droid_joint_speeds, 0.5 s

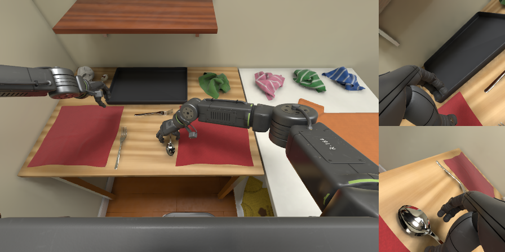R joints 63 14 -96 76 92 -42 -43, 450 84 887, 0 0 -100, -11 99 0, 49, tips 12 9 104, 20 70 105, 5 70 105, -9 33 55, -18 33 50. L joints -59 126 27 104 52 -28 75, 549 329 1022, 0 0 -100, -100 0 0, 32, tips 12 -17 104, 20 -62 106, 5 -62 105, -8 -34 56, -18 -33 50. Torso joints 846. Base. Head 0 57. Camera 124 2 1502, 54 0 -84, 0 -100 0

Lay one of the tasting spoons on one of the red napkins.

[0.00, 0.09, -0.06, 0.24, -0.19, 0.06, 0.24, 0.25, 0.000, -0.003, 0.000, 0.000, 0.005, 0.000, 0.000, 0.005, 0.000, 0.000, 0.000, 0.000, 0.000, 0.000, 0.000, 0.00, 0.00, 0.00, 0.00, 0.00, 0.00, 0.00, 0.60, 0.000, 0.000, 0.000, 0.000, 0.000, 0.000, 0.000, 0.000, 0.000, 0.000, 0.000, 0.000, 0.000, 0.000, 0.000, 0.000, 0.000, 0.000, 0.000, 0.00, 0.00]
